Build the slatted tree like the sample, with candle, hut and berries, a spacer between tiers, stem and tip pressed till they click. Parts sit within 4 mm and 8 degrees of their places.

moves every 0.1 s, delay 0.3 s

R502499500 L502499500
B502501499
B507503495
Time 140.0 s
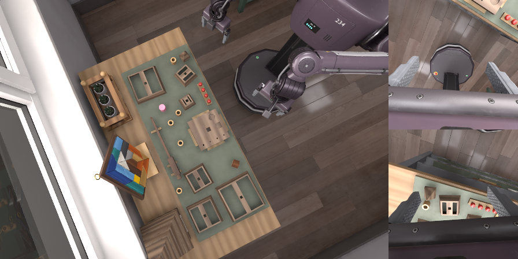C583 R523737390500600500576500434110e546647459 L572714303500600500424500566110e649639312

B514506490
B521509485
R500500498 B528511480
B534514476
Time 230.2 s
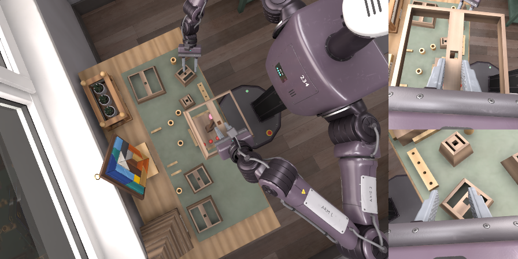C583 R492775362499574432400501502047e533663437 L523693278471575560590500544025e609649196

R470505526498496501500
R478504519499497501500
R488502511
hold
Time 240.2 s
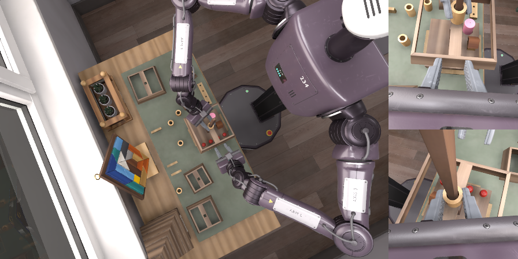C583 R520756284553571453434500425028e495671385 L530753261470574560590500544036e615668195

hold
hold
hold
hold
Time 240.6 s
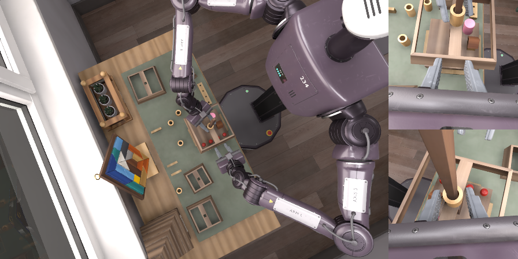C583 R520758284553571453434500425040e495671384 L530753261470574560590500544036e615668195

hold
hold
R501498501
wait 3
R496492506
R491484510
R486479514
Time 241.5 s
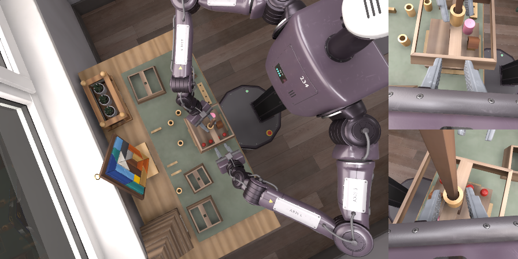C583 R520757284553571453434500425040e495671384 L530753261470574560590500544036e615668195

R483478517
R479482521
R476488524
R478496521
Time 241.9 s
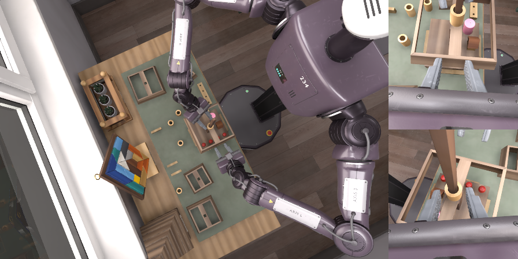C583 R516752288553571453434500425040e495667388 L530753261470574560590500544036e615668195

R484501516
R492502509
R499501503
hold
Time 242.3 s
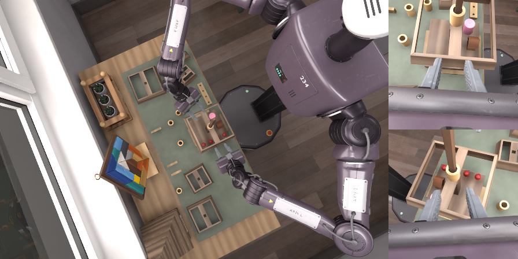C583 R506746297553571453434500425040e497663395 L530753261470574560590500544036e615668195

hold
hold
hold
B500496505
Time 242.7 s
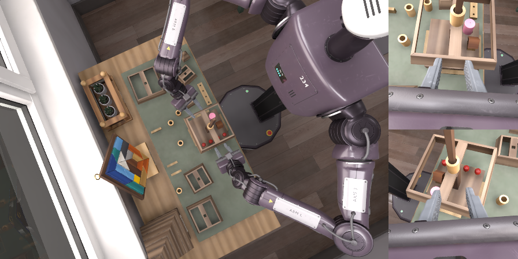C583 R504747299553571453434500425040e497663395 L530753261470574560590500544036e615668195

B499487519
B499475536
B499467547
B499467546
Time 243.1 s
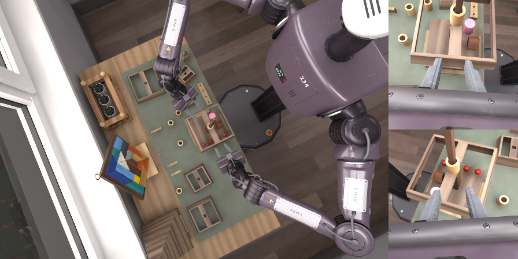C583 R504747299554571454435500424040e496663395 L531753261470574560589500545036e616668196

B498475535
B499488517
hold
hold
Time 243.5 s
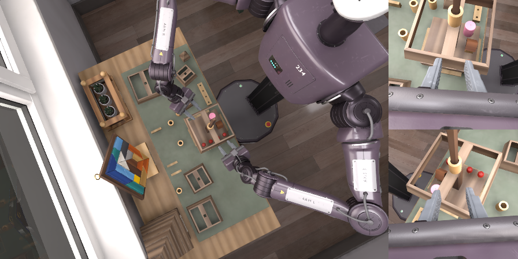C583 R503747298559570460444500417040e483663392 L534753263463575555583500555036e627668209

hold
hold
R499499504500500500500 L500499504500500500500
hold
